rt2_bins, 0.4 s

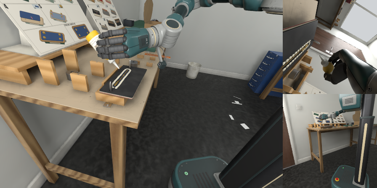R 557 -223 943, 92 -33 -21, 34 94 4, 34, tips 15 20 124, 21 69 125, 4 70 125, -13 66 121, -28 66 109. Base. Camera 533 196 1075, -20 -80 -57, -98 19 8

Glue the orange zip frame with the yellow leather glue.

0 109 78 136 164 124 143 205 128 128 128 128 128 128 128 128 128 128 128 128 128 128 128 128 128 128
